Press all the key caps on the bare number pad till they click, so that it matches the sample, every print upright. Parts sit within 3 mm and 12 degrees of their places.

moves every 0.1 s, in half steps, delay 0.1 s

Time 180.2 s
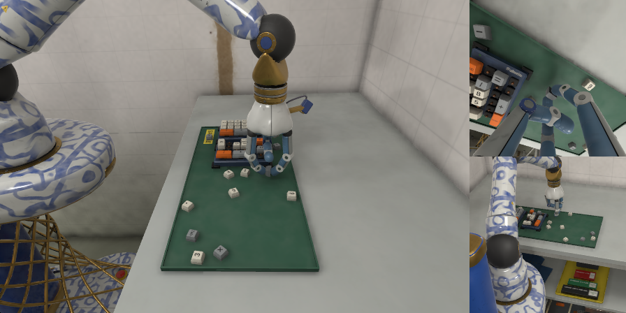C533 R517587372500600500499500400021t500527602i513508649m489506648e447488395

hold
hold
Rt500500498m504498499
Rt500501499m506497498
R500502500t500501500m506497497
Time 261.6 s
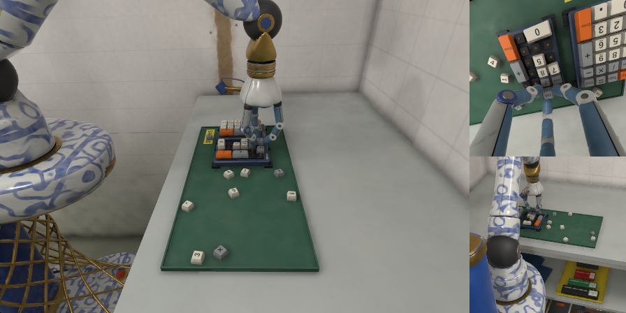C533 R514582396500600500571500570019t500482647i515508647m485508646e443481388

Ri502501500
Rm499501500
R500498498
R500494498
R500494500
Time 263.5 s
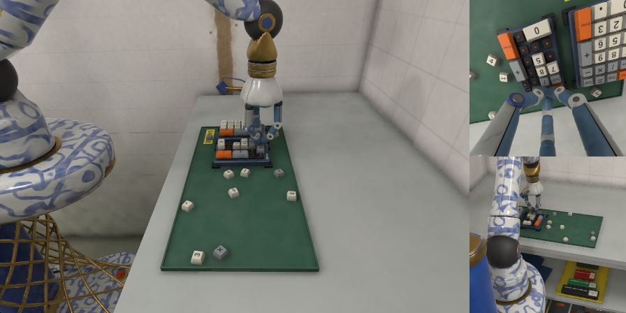C533 R514582396500600500567500574000t500493648i506504648m492504648e443481387

R500504500500474500500t500511494i487492492m512493492
R500508498500484500500t500514493i484490489m516491490
R500512498t500513493i484490489
R500514498
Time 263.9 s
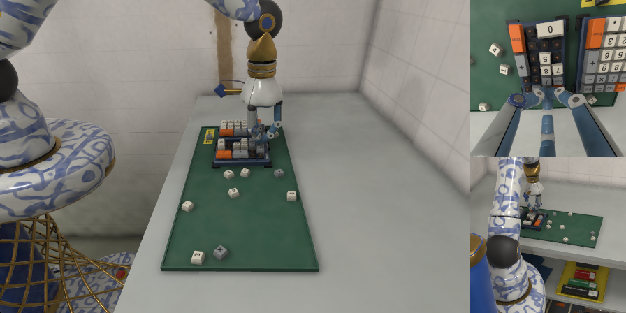C533 R514583396500600500555500583000t500494647i505504647m493504647e443481386

R500518500
hold
hold
R502506500t500510494i487491491m513493492
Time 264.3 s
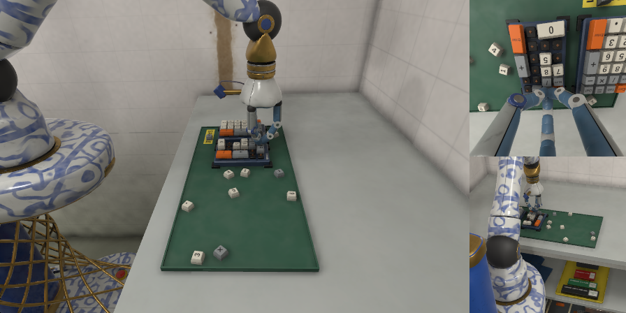C533 R514583396500600500555500583000t500494647i505504647m493504647e444481386

R501498498t500500497i498497496m503498496
R498492492t500489499i509504499m492504499
R493490481500498500500t500486500i513507500m489507500
R488492458t500488501
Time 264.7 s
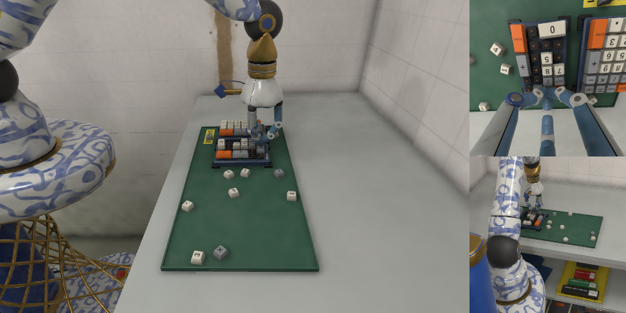C533 R514582395500600500555500584005t500488646i508505645m491505645e443480385

R484498432500498500500e486484477
R475500405500496500500
R470498390500494500500
R469498380500494500500m499500500
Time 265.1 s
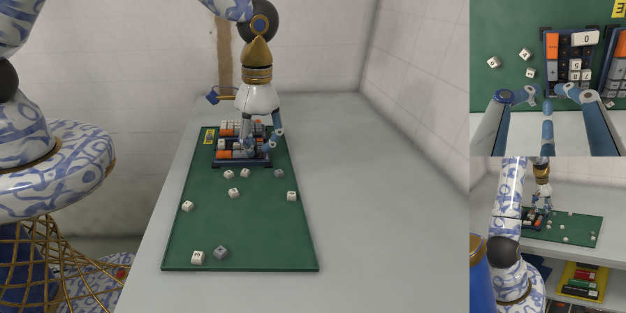C533 R510581378500600500553500585026t500479647i518511647m483510646e439476377

R468500376500496502500
R469500378500496502500
R467500378498494500500
R467500380498494500500
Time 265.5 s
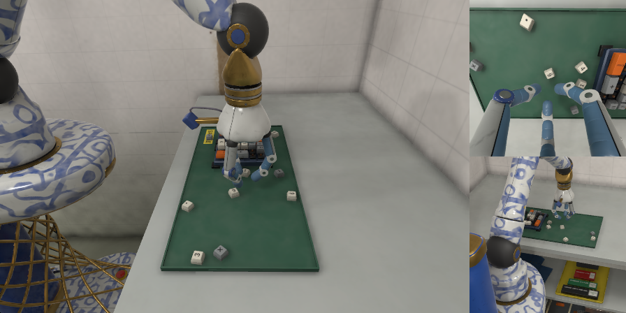C533 R503581351500600501549499587026t500479647i518511647m482510646e436474365

R471500386500496500500
R474502399500496500500
R479506423
R487516454498498500500
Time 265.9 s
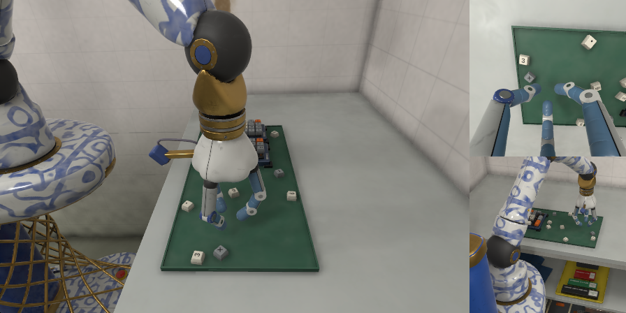C533 R497582327501600501546499589026t500479647i518511647m482510646e434475354

R494526477
R498524490
R500514498
R500506500
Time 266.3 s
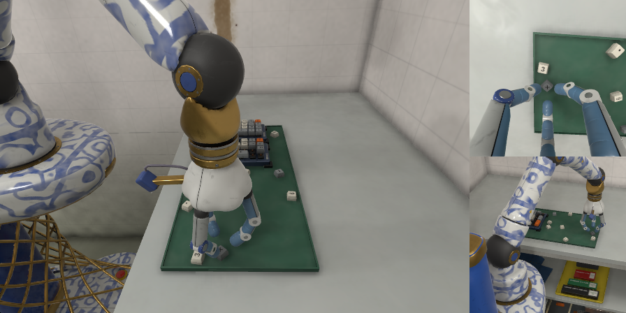C533 R495586322500600500545500589026t500479647i518511647m482510646e435477352

hold
hold
hold
R500510500
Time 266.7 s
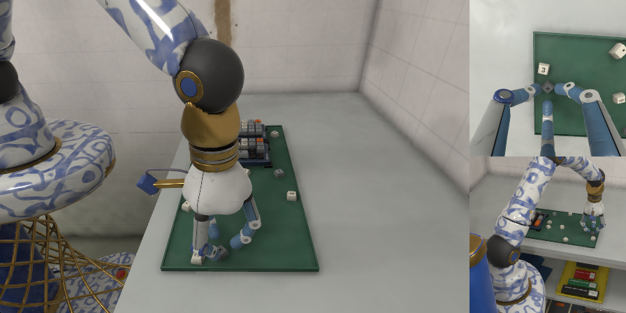C533 R495587322500600500545500589026t500479647i518511647m482510646e435477352

R500520500
R500518500
R500510500
R500504500
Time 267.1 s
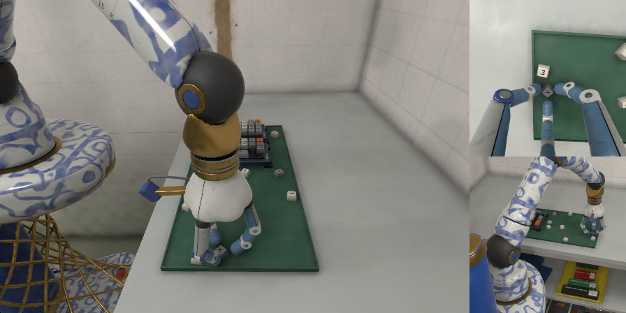C533 R495590322500600500545500589026t500479647i518511647m482510646e437479351

R500502500
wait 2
Rt500503500i497498500m502499500
Rt500505500i495497500m504498500
Rt500505500
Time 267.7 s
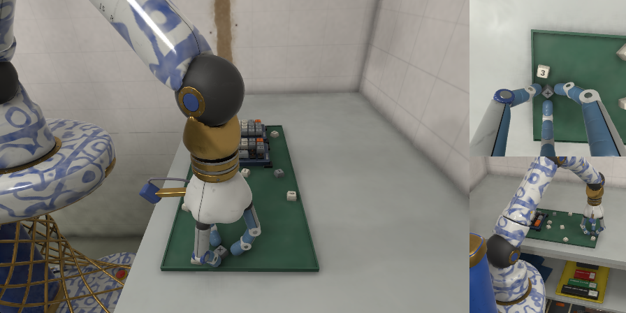C533 R496591322500600500545500589022t500482647i516510647m483510646e437479351

R500500500t500505500i495497500m504498500
Rt500505500i495497500m504498500
Rt500501500i498499499m501500500
Rt500503498i495497497m504497498
hold
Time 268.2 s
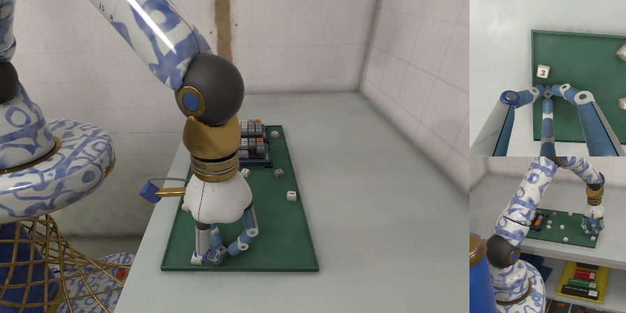C533 R495591322500600500545500589016t500485647i513508648m485509647e437479351

hold
Rm504498498
hold
hold
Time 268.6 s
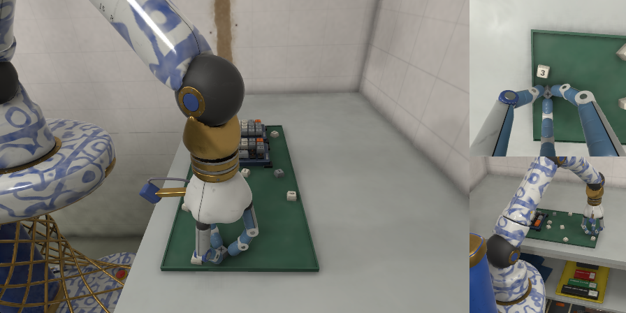C533 R496591322500600500545500589015t500485647i513507647m486508646e437479351

R500496500
R500490500
R500482500
R500476500
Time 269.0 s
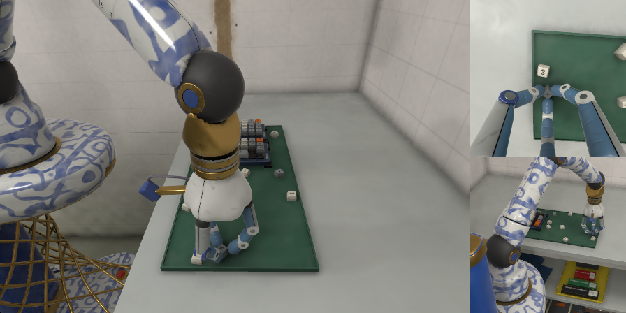C533 R495589322500600500545500589015t500485647i513507647m486508646e436478352

R500470502
R501468504500504502500
R503474514500516502500
R507482527500528500500
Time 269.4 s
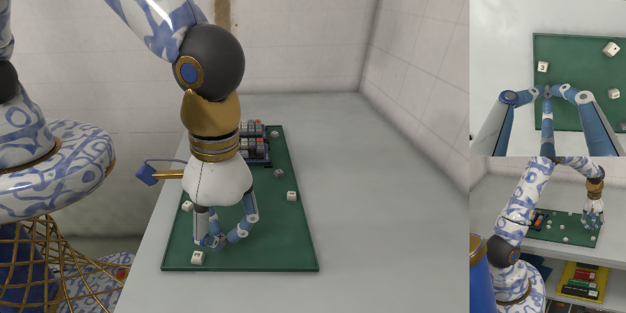C533 R496583324500600500550500587015t500485647i513507647m486508646e434476354

R509490545500544500500
R512496559500560500500
R515500570500572500500
R514500577500578500500e511496561
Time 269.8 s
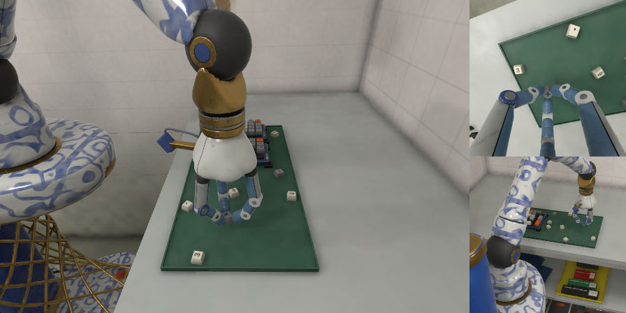C533 R498581336500600500582500558015t500485647i513507647m486508646e435474362

R515498581500582500500
R518498582500582500500
R517500578500580500500
R517500580500582498500
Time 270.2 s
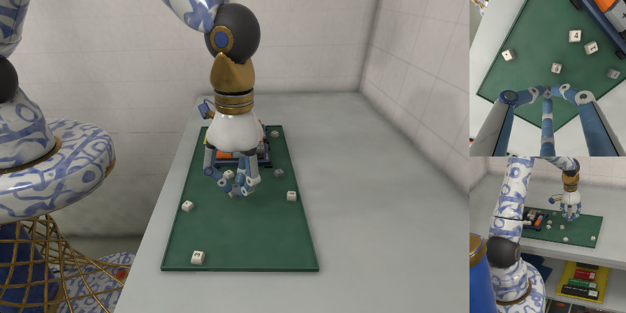C533 R502581354500600501600500500015t500485647i513507647m486508646e437474376

R515500581498584499500
R515500579500582500500
R517498580500582500500
R517498578500580498500
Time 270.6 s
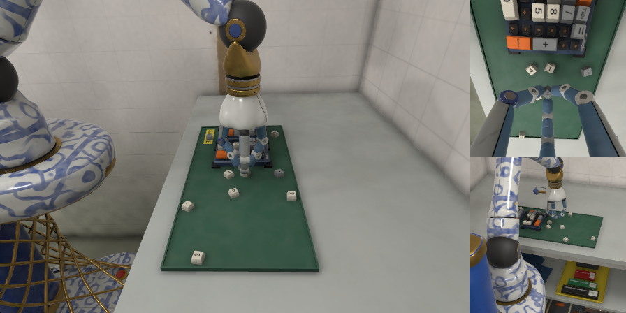C533 R505581372500600500580501441015t500485647i513507647m486508646e438476388

R516500576500578498500
R515500570500574498500
R512500559500560500500
R509498545500546500500
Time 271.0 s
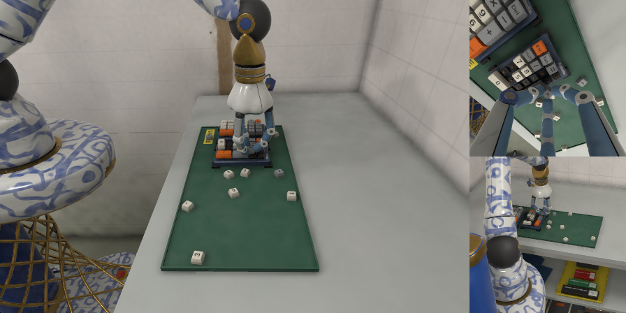C533 R508581388500600500538500408015t500485647i513507647m486508646e438479399

R506500525500528498500
R503500512501512498500
R499500504502504500500
R500502502
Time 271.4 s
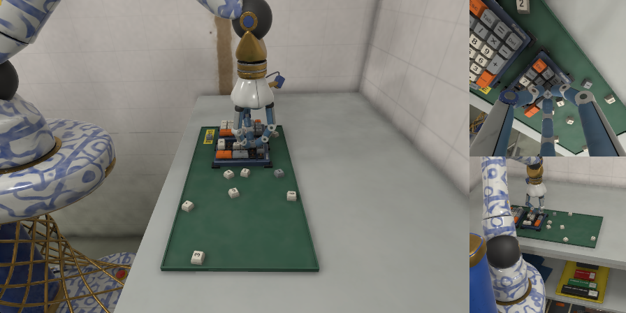C533 R509581391500600500525500403015t500485647i513507647m486508646e438480402

hold
R500500500
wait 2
R500502500
R502504500
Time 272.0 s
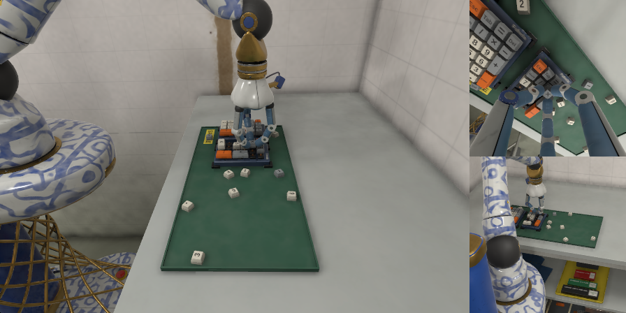C533 R509582392500600501525500403015t500485647i513507647m486508646e438480402

R502504500
R500504500
Ri496499499m504497498
hold
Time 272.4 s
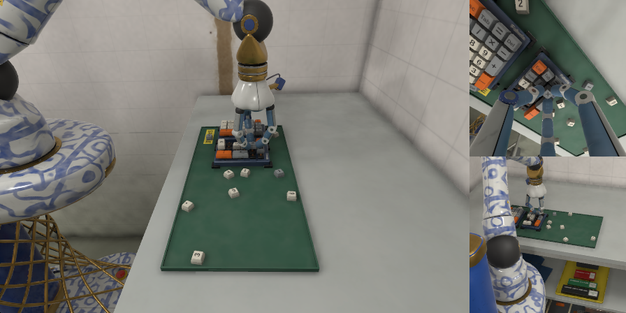C533 R509583392500600501525500403015t500485647i513507647m486508646e438480402

R500500500
hold
Rt500502499i497498498m503498498
Rt500501500i499499500m501499500
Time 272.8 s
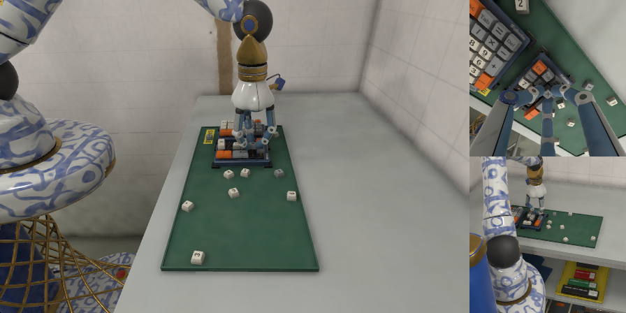C533 R509583392500600501525500403015t500485647i513508647m486508646e438481402

R500498500t500499500i501500500m499500500
R500496500t500499500i501501500m499501500
R500494500t500498500i502501500m498501500
Rt500497500i502502500m498501500
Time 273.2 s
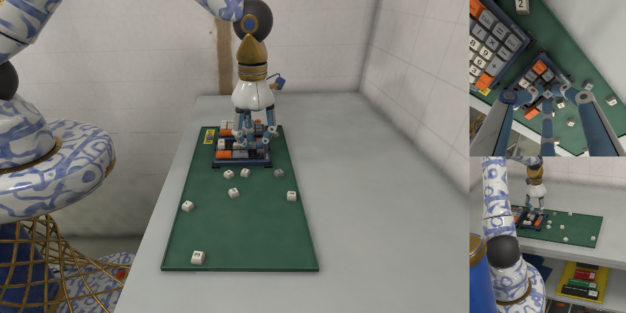C533 R509582392500600501525500403018t500484647i514508647m484508647e438480402

R500498500i503502500m498501500
Rm500501500
hold
Rt500503500i496497499m503499500
Rt500506500i494496499m505497500
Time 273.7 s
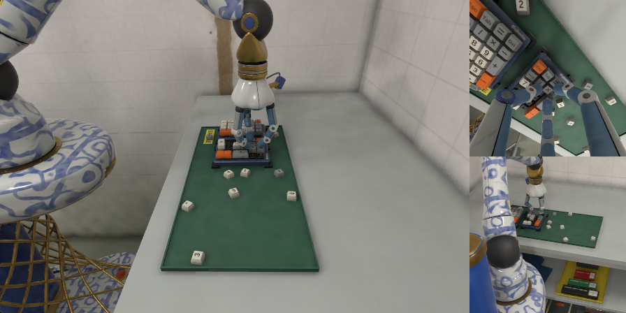C533 R509582392500600501525500403023t500481647i517510647m483510647e438480402

hold
Rt500506500i495497500m505497500
Rt500506500i496497500m505497500
Rt500506500i496497500m505497500
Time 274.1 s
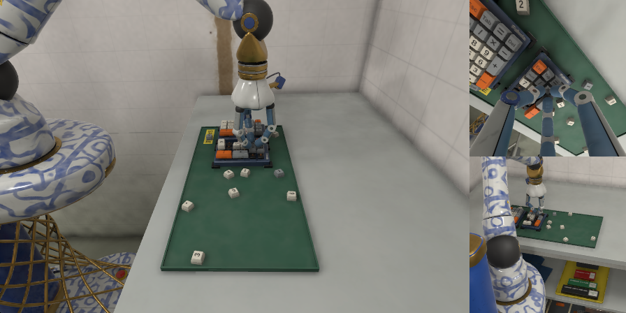C533 R509582392500600501525500403009t500488647i510506647m488507647e438480402

Rt500506500i495497500m505497500
Rt500505500i495497500m505497500
Rt500503498i496498498m504498498
Rt500506497i493496496m507496496
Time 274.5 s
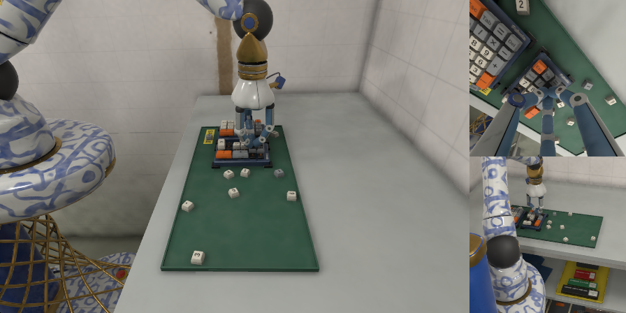C533 R509582392500600501525500403000t500493647i507504648m493504648e438480402

Rm507496496
R500502500t500506498
hold
R500504500
R498506500t500506497
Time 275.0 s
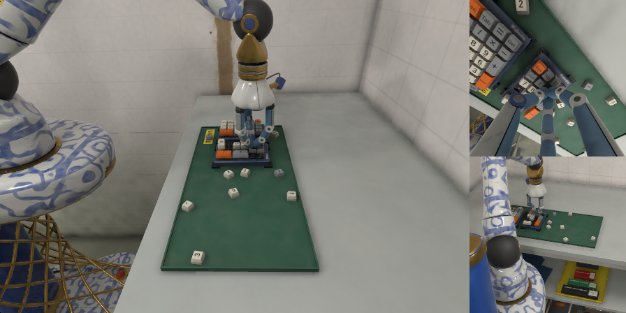C533 R510582392500600501525500403000t500494648i506504647m493504647e438480402

R500510500
R500512500t500507496i492495495m508495495
R500516500t500511494i487492492m513492492
R500518500t500513493i484490490m516490490
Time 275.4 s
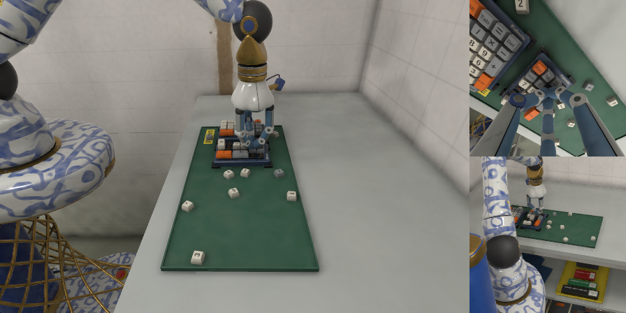C533 R509583392501600501525501403000t500494647i506504647m494504647e439481402

hold
hold
R500506500t500510495i488492492m512492492
R502496500t500497498i499499497m501499497
R506492492498502500500t500486499i512506499m488506499
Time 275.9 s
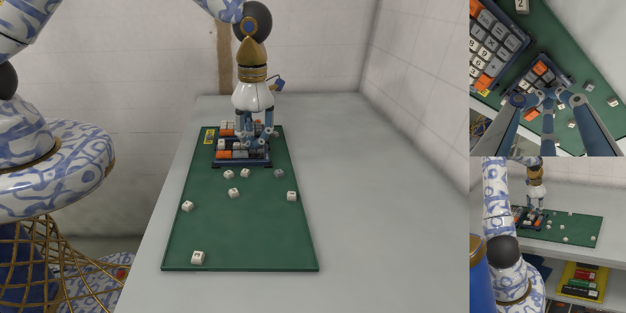C533 R509583392500600501525501403000t500494647i506504647m494504647e439481402

R512490483498504500500t500481500i517509500m483509500
R530494464500508500500t500483501m485509501
R549498445500512500500
R553502438500514500500
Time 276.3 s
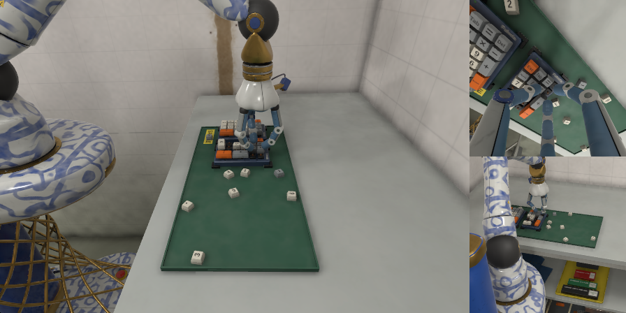C533 R514582386500600500521500402033t500475647i521512646m479512646e444485399

R550506443500514500500
R535516459500510498500
R519524477500506498500
R506522492
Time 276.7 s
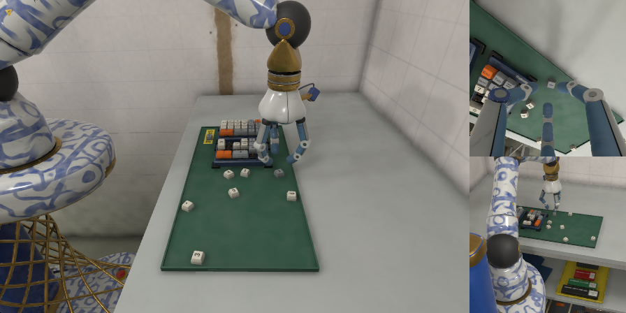C533 R524584375500600500512500401037t500473647i523513647m477513646e451492393

R502516500
R498508500
hold
R500500500
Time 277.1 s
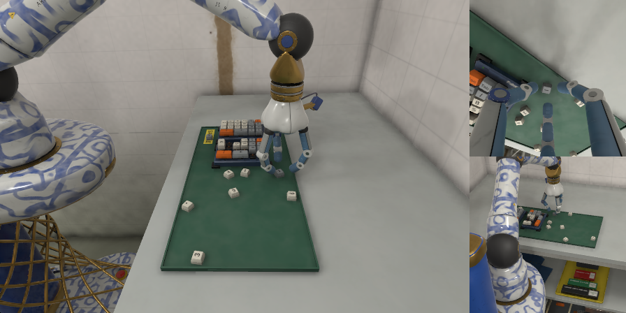C533 R524587375500600500511500401037t500473647i523513647m477513646e451493393

hold
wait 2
R500510500t500505500i495498500m504498500
R500518500
R500518500t500505500i495497500m504497500
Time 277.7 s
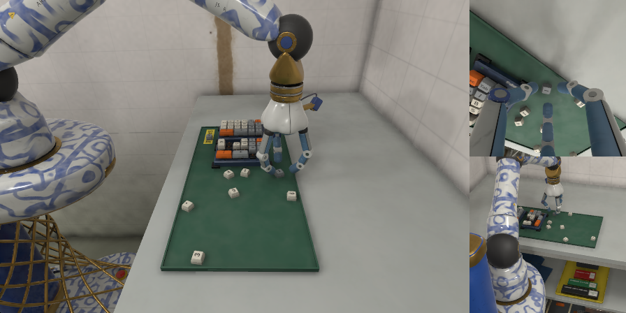C533 R524589375500600500512500401033t500476647i521512647m479513647e452494394

R500512500t500505500i495497500m504497500
Rt500505500i495497500m504497500
Rt500505500i495497500m504498500
Rt500505500i495497500m504498500
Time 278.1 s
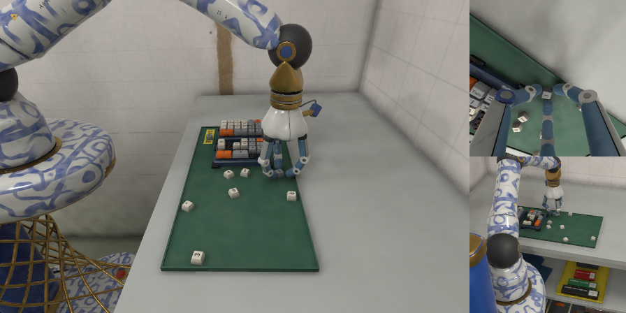C533 R524591375500600500512500401021t500482647i515509647m483509647e452495394

Rt500505500i495497500m504498500
Rt500503500i499499500m505497500
Rt500503498i495497497m504498498
Rt500503498m504498497
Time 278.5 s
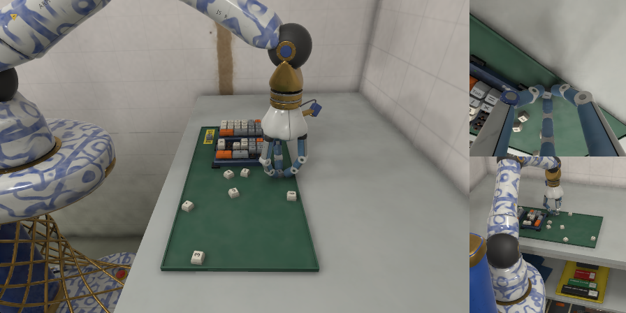C533 R524591375500600500512500401015t500485647i513507647m486508648e452495394

hold
hold
R500496500
R500492500
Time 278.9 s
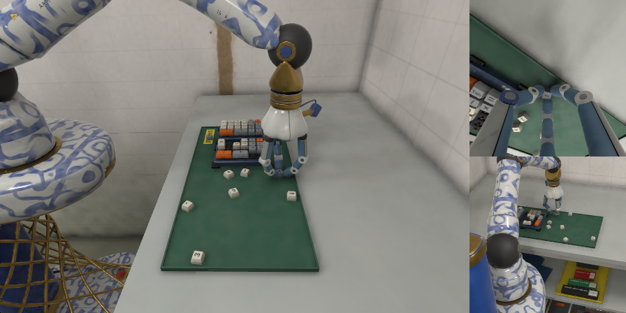C533 R524591375500600500511500401015t500485647i512507647m486508646e452495394

R500482500
R500474500
R498470500500498500500
R498470500500496500500
